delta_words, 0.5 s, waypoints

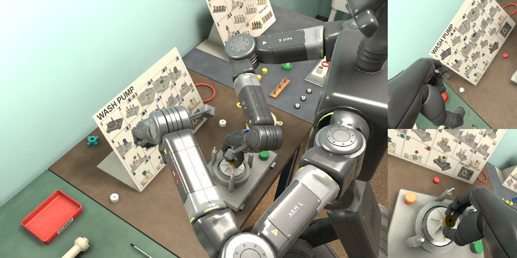R 129 1000 818, 0 100 0, -51 0 86, 20, tips 15 28 125, 24 63 126, 6 62 125, -10 43 56, -22 42 51. L -84 784 674, -1 100 1, 49 1 -87, 41, tips 15 -8 117, 15 -85 118, 6 -43 74, -10 -40 66, -21 -39 59. Base. Camera 1927, 0 72 69, 100 -1 0

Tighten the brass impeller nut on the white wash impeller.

R left 1 down 1 near 1 ccw 50 open 13t500493500i500510500m500509500r500499504l501498502 L away 1 tipaway 0 open 1t500500500i500499500m500499499l500500500 B500500500
